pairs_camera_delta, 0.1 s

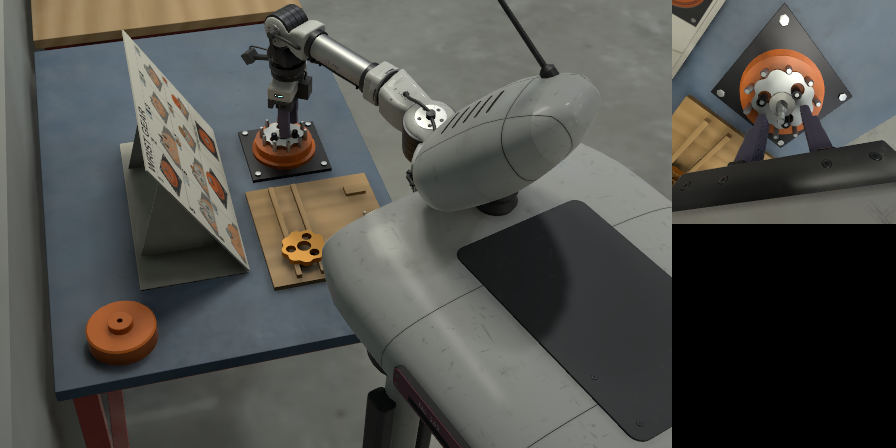R -94 -198 1872, -2 73 68, 26 -66 71, 41. Base. Camera 1208, 2 -73 -68

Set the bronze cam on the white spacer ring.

position x=+0 y=-21 z=-21 rotation rx=-0.1 ry=+0.0 rz=-0.1 | base forward=+0 left=+0 turn_left=+0.0
